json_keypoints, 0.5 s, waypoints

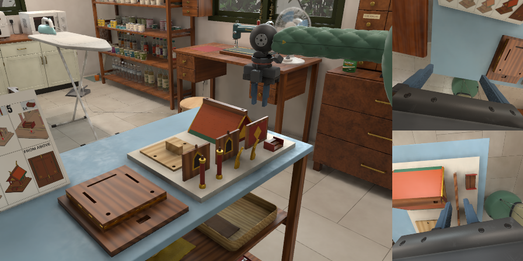R 738 -544 179, 0 1 -100, -98 -19 0, 28. L 757 323 277, 0 0 -100, 0 -100 0, 110. Camera 89 321 548, 68 -61 -41, -67 -74 -1
{"right": {"points": [739.0, -545.1, 299.4, 762.0, -539.8, 179.3, 714.9, -549.1, 179.5]}, "left": {"points": [757.6, 323.0, 396.8, 757.5, 258.2, 276.7, 757.4, 388.2, 277.0]}}

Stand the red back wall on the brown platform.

{"right": {"points": [743.0, -546.3, 252.0, 766.4, -545.4, 131.9, 718.4, -547.5, 132.1]}, "left": {"points": [757.9, 322.2, 396.6, 757.8, 257.4, 276.5, 757.8, 387.4, 276.7]}}
